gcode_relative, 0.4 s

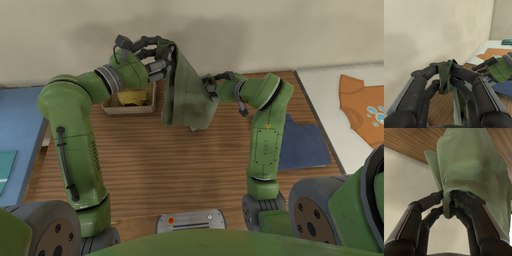R 509 -116 318, 69 33 -64, -51 85 -12, 1, tips 18 -9 147, 18 8 146, -18 7 146, -18 -10 148. L 493 25 478, 67 -73 -17, -74 -63 -22, 0, tips 16 7 148, 18 -8 148, -18 -7 148, -18 10 148. Base. Head -5 62. Camera 96 -6 806, 47 -4 -88, -9 -100 0

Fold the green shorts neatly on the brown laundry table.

T1 G91 G1 X0.0 Y0.0 Z0.0 A0.0 B0.0 C0.0 S0.0
